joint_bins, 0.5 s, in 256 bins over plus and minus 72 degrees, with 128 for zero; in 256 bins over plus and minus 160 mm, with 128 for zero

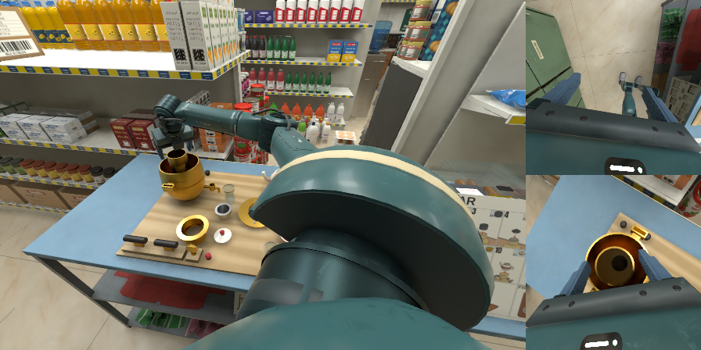R joints 73 56 -67 70 -121 71 41, 625 -479 1017, 45 -22 -86, -44 -90 0, 86. L joints -35 126 35 95 118 -83 24, 452 369 1133, 0 0 -100, 0 -100 0, 110. Torso joints 446. Base. Head -63 38. Camera 69 -77 1387, 36 -70 -62, -89 -46 0

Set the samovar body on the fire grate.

123 127 127 127 127 122 130 199 128 128 128 128 128 128 128 255 128 128 128 128 128 128
